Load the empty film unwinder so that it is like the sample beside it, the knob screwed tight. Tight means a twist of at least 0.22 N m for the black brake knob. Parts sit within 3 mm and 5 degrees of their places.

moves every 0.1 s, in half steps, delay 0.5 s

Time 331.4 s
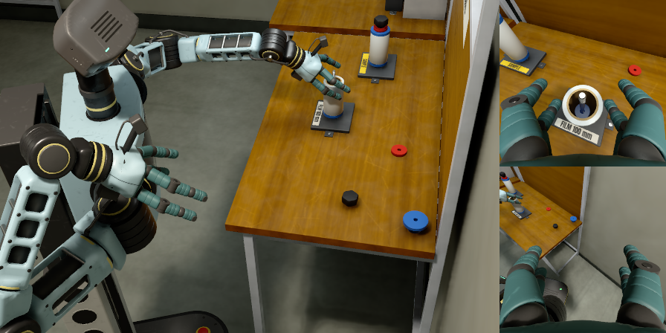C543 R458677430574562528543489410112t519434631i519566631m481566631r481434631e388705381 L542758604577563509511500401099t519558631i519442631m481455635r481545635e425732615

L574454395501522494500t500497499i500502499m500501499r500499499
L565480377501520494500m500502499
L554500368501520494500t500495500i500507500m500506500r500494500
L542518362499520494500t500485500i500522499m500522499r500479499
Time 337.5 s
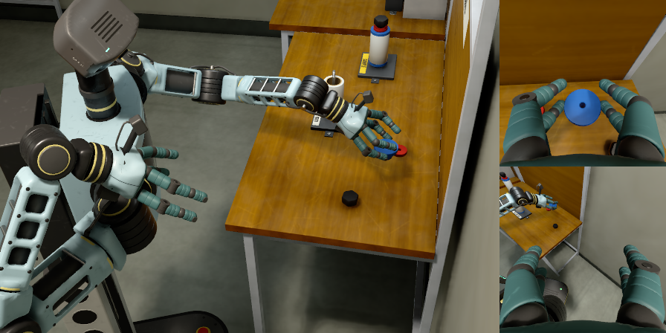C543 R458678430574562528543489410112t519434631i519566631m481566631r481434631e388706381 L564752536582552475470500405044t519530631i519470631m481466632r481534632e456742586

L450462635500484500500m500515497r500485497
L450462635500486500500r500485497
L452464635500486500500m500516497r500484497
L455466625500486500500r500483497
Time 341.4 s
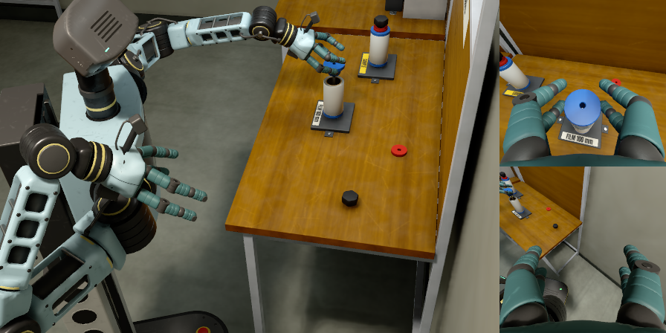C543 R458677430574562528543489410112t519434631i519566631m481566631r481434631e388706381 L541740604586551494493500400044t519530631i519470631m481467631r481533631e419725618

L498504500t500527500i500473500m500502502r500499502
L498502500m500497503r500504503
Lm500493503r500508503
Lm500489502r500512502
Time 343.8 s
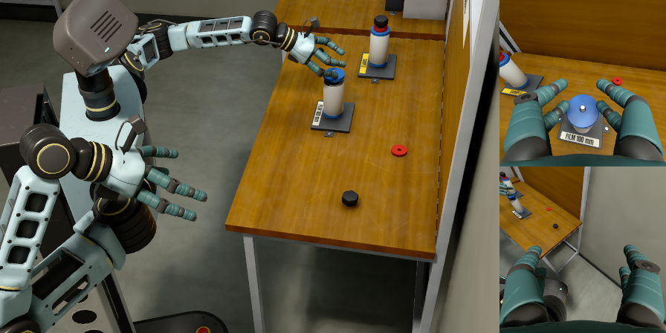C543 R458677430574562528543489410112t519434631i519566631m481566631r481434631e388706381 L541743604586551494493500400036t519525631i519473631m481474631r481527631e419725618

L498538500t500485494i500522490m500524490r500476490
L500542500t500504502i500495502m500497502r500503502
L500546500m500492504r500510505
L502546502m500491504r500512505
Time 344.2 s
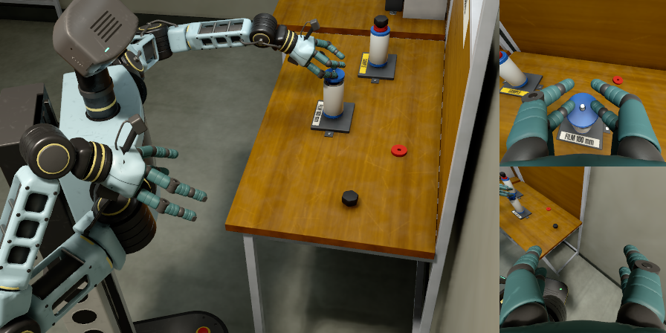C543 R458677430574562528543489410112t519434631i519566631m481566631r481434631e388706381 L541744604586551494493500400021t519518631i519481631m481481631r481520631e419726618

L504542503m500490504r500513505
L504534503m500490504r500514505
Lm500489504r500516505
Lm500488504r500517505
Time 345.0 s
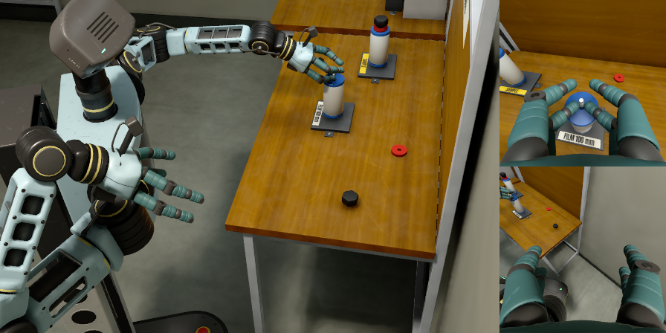C543 R457678430574561528543489410112t519434631i519566631m481566631r481434631e388706381 L540748604587549494493501400017t519517631i519484631m481488629r481510629e418727618

L504496503m500483505r500524506
L506494503m500482504r500525505
L506494503m500485503r500521503
Lm500491501r500513501
L500496500m500499500r500492498
Lm500509498r500484497
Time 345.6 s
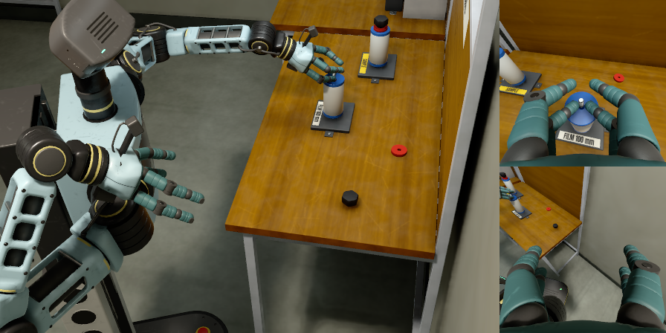C543 R457678430574561528543489410112t519434631i519566631m481566631r481434631e388706381 L540748604586550494493501400017t519517631i519483631m481486631r481513630e418727618

Lm500512497r500484497
L500498500t500506500i500494501m500505498r500495498
L522496505t500518500i500482500m500489498r500512499
L548492506500502498500t500520500i500479500m500483499r500518499
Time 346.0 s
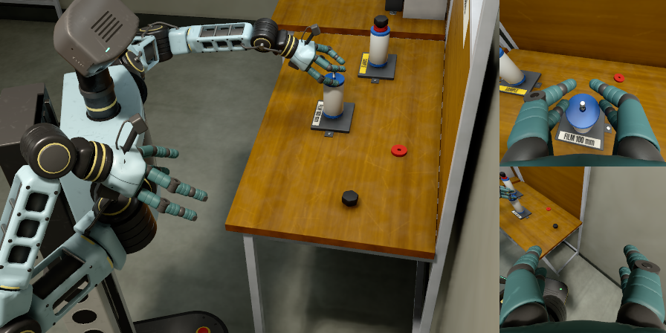C543 R458677431574562528543489410112t519434631i519566631m481566631r481434631e388706381 L541748604586551494493500400017t519517631i519483631m481470634r481535634e419727618

L580486502
L606482492501504496500
L616482465501504496500m500496500
L613486440501504494500t500501500
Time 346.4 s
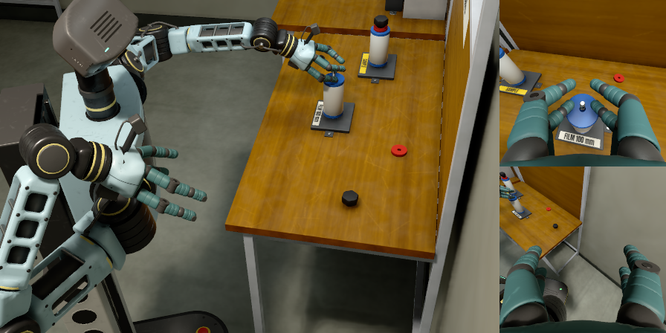C543 R458677430574562528543489410112t519434631i519566631m481566631r481434631e388705381 L541747604586551494493500400022t519519631i519481631m481479632r481521632e419727618

L596502414501504494500
L576520397501504494500
L557544388501504494500
L541562388499504494500
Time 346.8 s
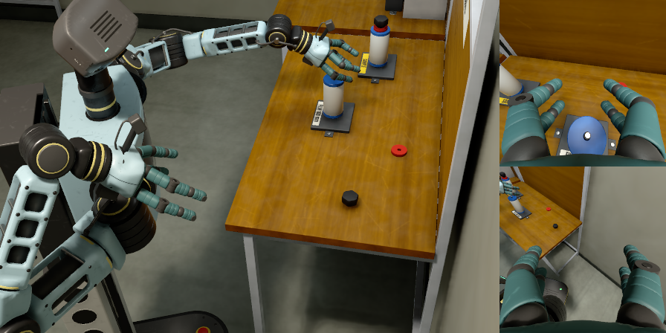C543 R458677430574562528543489410112t519434631i519566631m481566631r481434631e388706381 L553746605586550493492500400058t519537631i519463631m481463631r481537631e429731614

L530582395499504494500
L521594402499504494500
L516602411
L511606419501504496500
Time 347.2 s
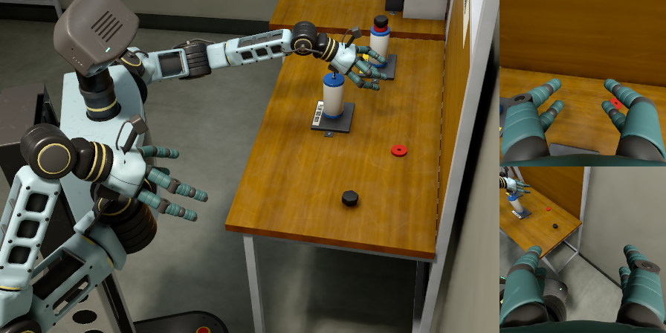C543 R459678430574562528543489410112t519434631i519566631m481566631r481434631e388705381 L569746592587548491489500401059t519538631i519462631m481462631r481538631e445734605

L509594435501504496500
L505578448
L502552468
hold
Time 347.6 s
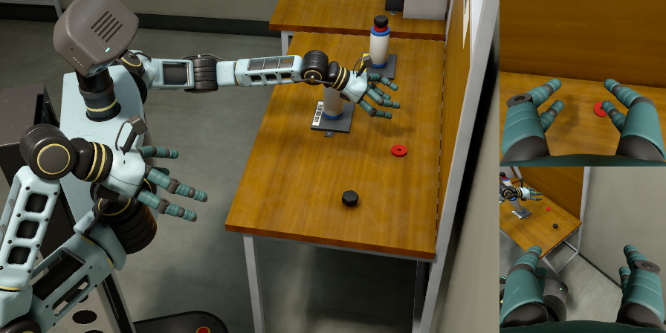C543 R458678430574562528543489410112t519434631i519566631m481566631r481434631e388706381 L574759576588546489487500401059t519538631i519462631m481462631r481538631e450740596

hold
hold
hold
hold
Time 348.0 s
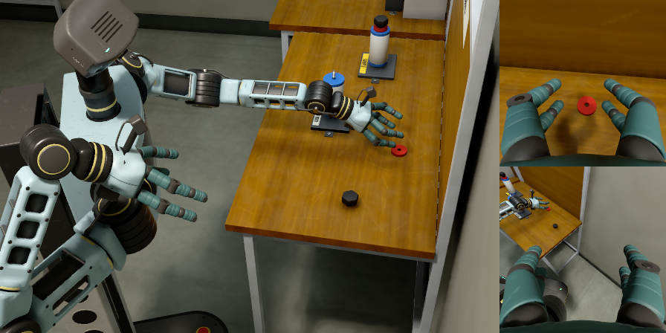C543 R458678430574562528543489410112t519434631i519566631m481566631r481434631e388706381 L576773566589544487485500401059t519538631i519462631m481462631r481538631e452746588

hold
hold
L498498502
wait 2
L506510501
L514522498
L521532497
L523536495t500494500i500506500m500506500r500494500
L519534496t500488500i500512500m500512500r500488500
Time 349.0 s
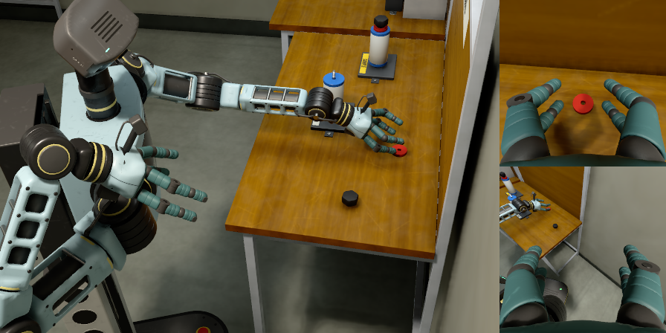C543 R458678430574562528543489410112t519434631i519566631m481566631r481434631e388706381 L576776565589544487485500401059t519538631i519462631m481462631r481538631e452747587

L512526498t500488500i500512500m500512500r500488500
L506516499t500489500i500512500m500512500r500488500
Lt500496499i500505499m500505499r500495499
Lt500494498i500509498m500511497r500490498
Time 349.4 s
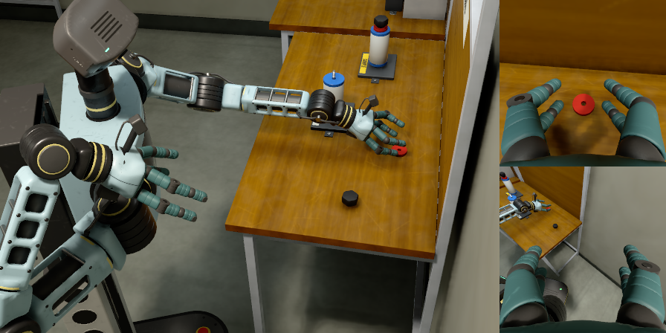C543 R458678430574562528543489410112t519434631i519566631m481566631r481434631e388706381 L578778564589544487485500401059t519538631i519462631m481462631r481538631e454747585

L500504502500500500500t500492497i500513496m500517495r500484496
Lt500492497i500513496m500517495
hold
Li500504499r500484496
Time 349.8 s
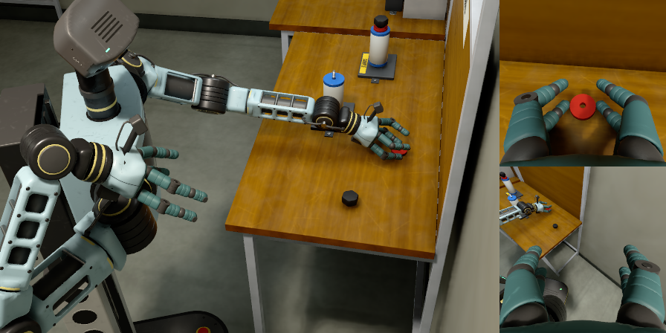C543 R458678430574562528543489410112t519434631i519566631m481566631r481434631e388706381 L580783564589544487485500401036t519525631i519473631m481473631r481528631e457746581

L497500504
L491478511500498500500t500500501
L481448520i500499500r500485496
L468410532500496500500m500514496
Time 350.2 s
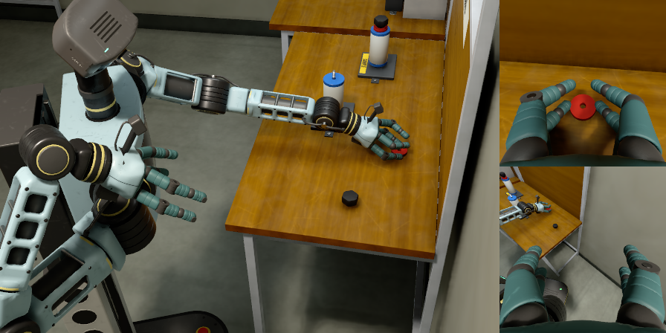C543 R458678430574561528543489410112t519434631i519566631m481566631r481434631e388706381 L580783563589544487485500401016t519517629i519485628m481475631r481526631e457746581

L456384543t500507503i500489504m500503501r500495500e458494561
L447370552500496500500m500504501r500494500e455486569
L440368559500496498500m500505501
L435370564500496498500m500507500r500492500
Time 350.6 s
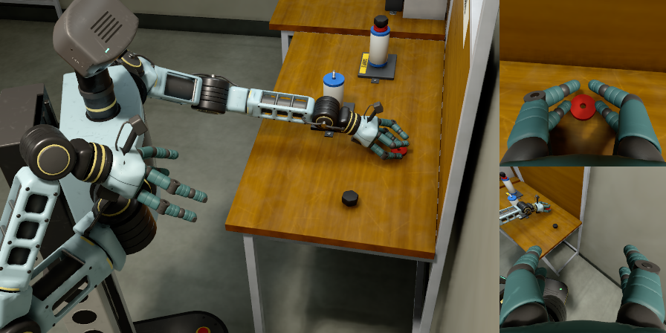C543 R459678430574562528543489410112t519434631i519566631m481566631r481434631e388706381 L580782564589544487485500401010t519515628i519489627m481475631r481526631e457746582

L430376570500496500500m500508499r500491500
L424386575500496500500m500509498r500491499
L417398582500496500500r500490498
L408418589500496500500m500510497r500489497
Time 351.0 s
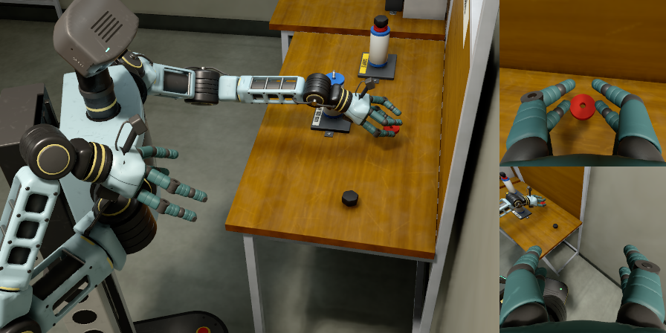C543 R458678430574562528543489410112t519434631i519566631m481566631r481434631e388706381 L574765571589544489487500401024t519521631i519481630m481473632r481526632e451745590

L405440594500496500500m500511497
L412470585500496500500r500488496
L428492571m500512497r500487496
L454504544500498500500m500513496
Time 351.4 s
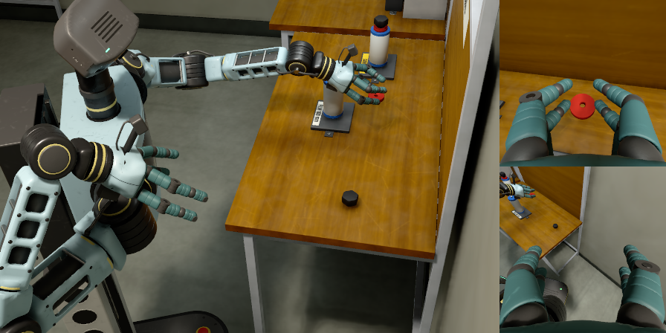C543 R459678430574562528543489410112t519434631i519566631m481566631r481434631e388706381 L563746582590544491490500400028t519522631i519478631m481474633r481526633e443740602

L475506523r500486496
Lm500514496r500486495
Lm500514496r500485495
Lm500515496r500484495
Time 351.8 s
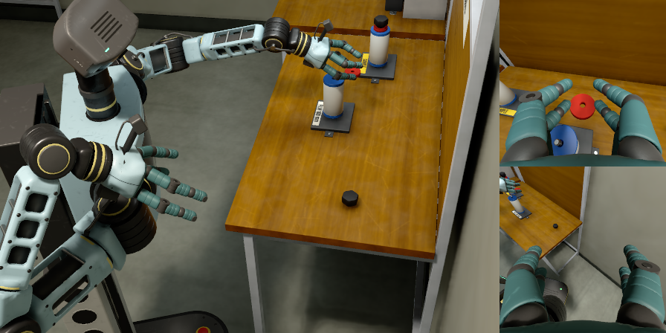C543 R458677430574562528543489410112t519434631i519566631m481566631r481434631e388706381 L550738596590543493493500400028t519522631i519478631m481474632r481526632e429733613

Lm500516495r500484495
Lr500483495
Lm500517495r500483494
Lr500482494
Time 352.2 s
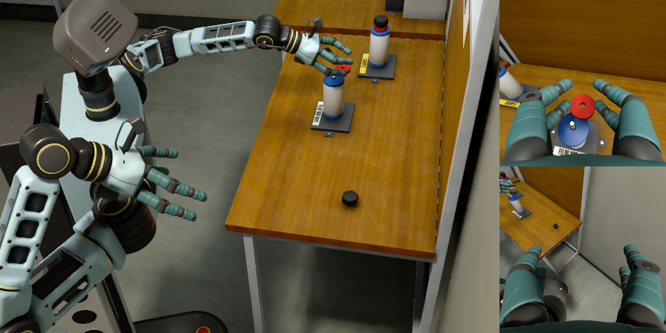C543 R458677430574562528543489410112t519434631i519566631m481566631r481434631e388706381 L545739600590543494493500400028t519522631i519478631m481474632r481526632e422730616

L498500500m500518494r500481494
hold
Lm500519494r500480494
Lm500520494
Lr500479493
Lm500521493r500478493
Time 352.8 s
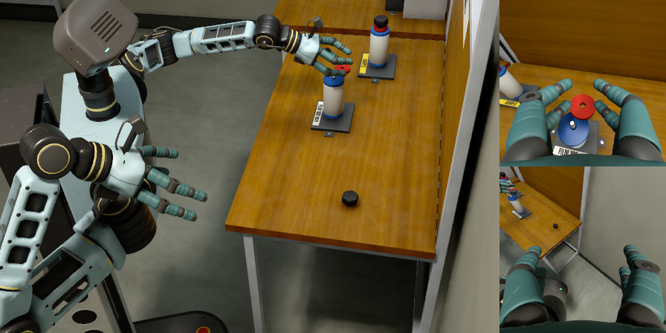C543 R458678430574562528543489410112t519434631i519566631m481566631r481434631e388706381 L545739600590544494493500400028t519522631i519478631m481475632r481525631e422730616

hold
L494498503m500522493r500477492
L485496510
L477496519m500523493r500476492
L473498525m500523492
L473502521m500524492r500475491
L480508516r500474491
L487512508m500525492
L493516505m500525491r500473491
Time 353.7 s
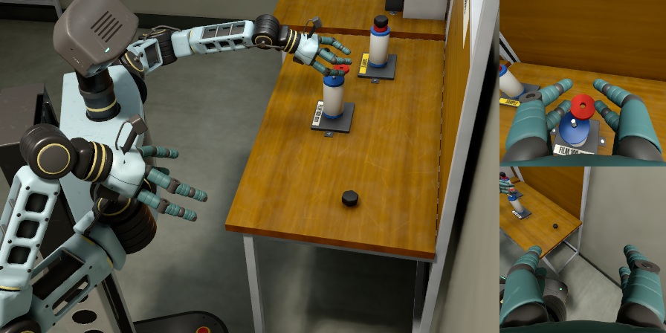C543 R458678430574562528543489410112t519434631i519566631m481566631r481434631e388706381 L544739601590544494493500400028t519522631i519478631m481475631r481525631e421729616

L496522501m500526491r500473490
L498526500r500472490
L498528500
L498530500m500527490
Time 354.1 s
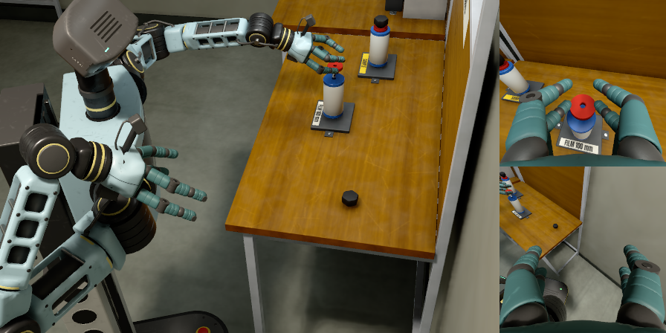C543 R458677430574562528543489410112t519434631i519566631m481566631r481434631e388706381 L541739604590544494493500400028t519522631i519478631m481475631r481525631e417726618

L498530500m500528490r500471489
L500526500
L500520498r500470488
Lm500529489
